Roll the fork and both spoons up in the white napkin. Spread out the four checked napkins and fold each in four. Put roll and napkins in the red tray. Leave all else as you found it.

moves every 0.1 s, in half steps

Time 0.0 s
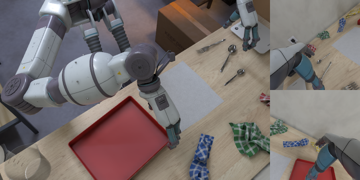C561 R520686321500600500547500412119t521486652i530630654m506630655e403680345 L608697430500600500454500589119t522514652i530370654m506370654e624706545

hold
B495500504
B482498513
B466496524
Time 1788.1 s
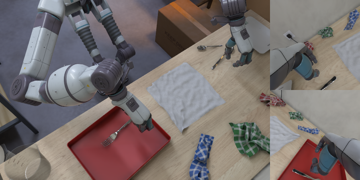C561 R499713333500600499571499429012t524534634i526579635m509554593e385718371 L607716412500600500439500579026t521465653i530419655m506419654e615686544

R462516500t500503500 L500516542500490500500
R462520498t500500499i500498499 L500516544500490500500
R462522498t501503498i501496498m500500498 L498518542502490500500e498496538
R462524498t500502500i500500501m500500499 L498520542502490500500
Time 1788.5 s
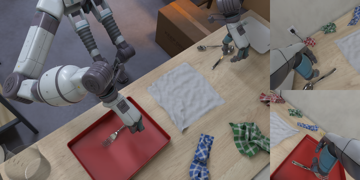C561 R491717333500600499570499429008t524537632i527577634m509554592e376719373 L607720421500600500433500574026t521465653i530419655m506419654e614686552

R462526498t500502500i500499500 L498522540500490500500
R466526501502502500500i500502501m500500501 L498522538500492500500
R470522499i500501500 L499520534502492500500
R474520498 L499516528502494502500
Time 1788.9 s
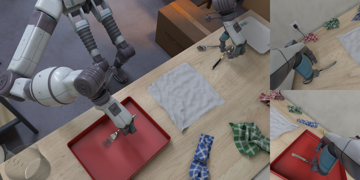C561 R485721333501600500569499428008t524538633i526578635m509554593e367720377 L607724428501600500429501571026t521465653i530419655m506419654e614687560

R478518498 L498514522500496502500
R484514500 L498512518500496500500
L499506510
hold
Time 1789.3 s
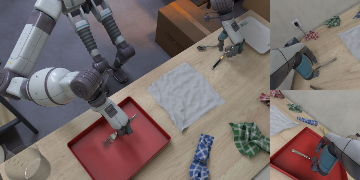C561 R481724333500600500570499428008t524538633i526578635m509554593e363720379 L606726432500600500427500569026t521465653i530419655m506419654e613687563

R500500498
hold
hold
hold
R500504502 L500504500
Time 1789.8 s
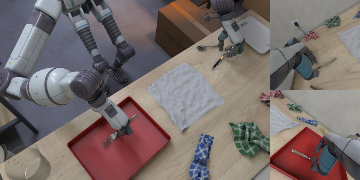C561 R481724333500600500569500428008t524538633i526578635m509554593e363720379 L606726432500600500427500569026t521465653i530419655m506419654e613687563

R502510504500498500500 L500508500
R501516506 L500510500
R503518506500498500500 L500510498
R503520506 L500512498
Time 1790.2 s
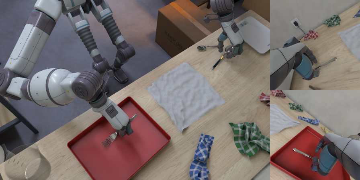C561 R482727334500600500570500429008t524538633i526578635m509554593e362721379 L607728432500600500427500569026t521465653i530419655m506419654e613688563

R502522504500498500500 L500514500
R502522504 L502514500
R502522502 L502512500
R502522502e492500503 L500510500
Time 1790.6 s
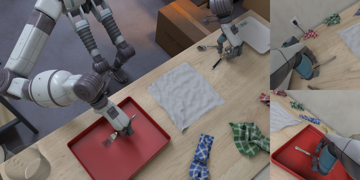C561 R482732334500600500571500430008t524538633i526578635m509554593e361723381 L607731432500600500427500569026t521465653i530419655m506419654e613689563

R500522500 L500510500
R500518500 L500510500
R500516500 L500508500
R500510500
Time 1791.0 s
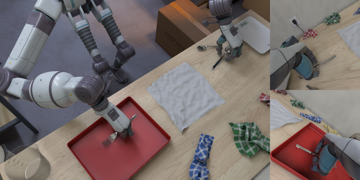C561 R482736334500600500571500430008t524538633i526578635m509554593e360723381 L607733432500600500427500569026t521465653i530419655m506419654e613690563

hold
L500500500
hold
Lt500499500i500502500m500502500
Lt500496500i500505500m500505500
Lm500505500
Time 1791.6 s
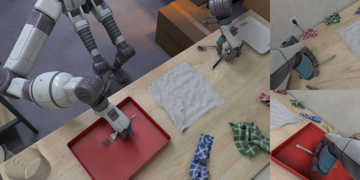C561 R482736334500600500571500430008t524538633i526578635m509554593e360723381 L607733432500600500427500569023t521464653i530421655m506421655e613690564

Lt500496500i500505500m500505500
Lt500496500i500505500m500505500
Li500505500m500505500
Lt500496500i500505500m500505500
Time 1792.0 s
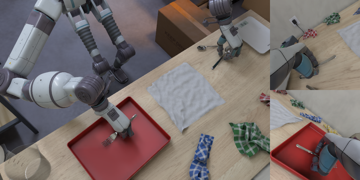C561 R482736334500600500571500430008t524538633i526578635m509554593e360723381 L607733432500600500427500569013t522459653i530426655m506426655e613690564

Lt500496500i500505500m500505500
Lt500496500i500505500m500505500
Lt500496500i500506500m500505500
Lt500497499i500503499m500501499
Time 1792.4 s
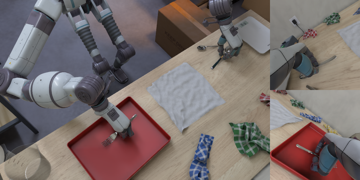C561 R482736334500600500571500430008t524538633i526578635m509554593e360723381 L607733432500600500427500569003t522456654i530432655m506433655e613690563

Lt501491497i500506497m500502498
Lt501485494i500509495m500503497
Lt501484495m500504498
Li499510496m500505498
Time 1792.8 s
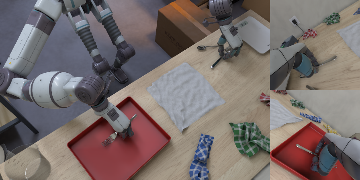C561 R482736334500600500571500430008t524538633i526578635m509554593e360723381 L607733432500600500427500569001t522454652i530433654m506432654e613690564

hold
hold
Lm501505498
hold
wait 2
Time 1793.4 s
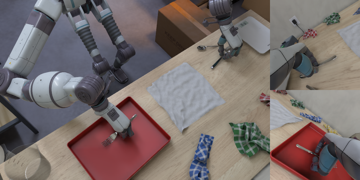C561 R482736334500600500571500430008t524538633i526578635m509554593e360723381 L607733432500600500427500569001t521454653i529432654m506433654e613690564

R500502500
hold
R500504500
hold
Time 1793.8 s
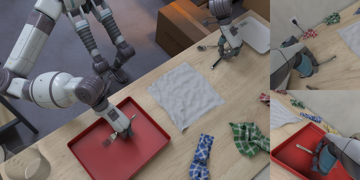C561 R482737334500600500571500430008t524538633i526578635m509554593e360723382 L607733432500600500427500569001t521454653i529432654m506433654e613690564

hold
R500502500
R500504500
hold
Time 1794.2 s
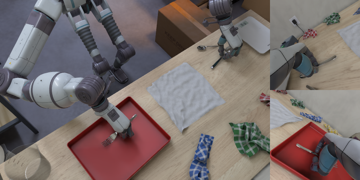C561 R482737334500600500571500430008t524538633i526578635m509554593e360723382 L607733432500600500427500569001t521454653i529432654m506433654e613690564

R500502500
R498502500
hold
R500502500
Ri499501500
Rt500501500i500499500
Rt500504501i500496501
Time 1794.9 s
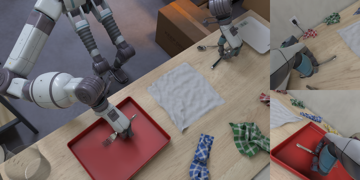C561 R482737334500600500571499429008t524538633i526578635m509554593e359724382 L607733432500600500427500569001t521454653i529432654m506433654e613690564

hold
Rt500504500i500496500
Rt500503500i501495500
Rt500503500i501495500 Lt503485495
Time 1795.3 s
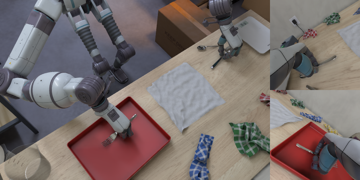C561 R482737334500600500571499429001t524542633i527574635m509554593e359724382 L607733432500600500427500569001t521454653i529432654m506433654e613690564

Rt500503500i501496501
Rt500504500i500496501
Rt500500499i500499500
Rt500502498i500498498m500500498
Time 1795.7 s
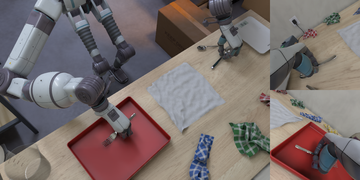C561 R482737334500600500571499429000t524544634i527569636m509554593e359723382 L607733432500600500427500569001t522454653i529432654m506433654e613690564

Rt501504497i501497497m500499496
hold
Rt501505498i501496499m500500496
R500502500m500500496
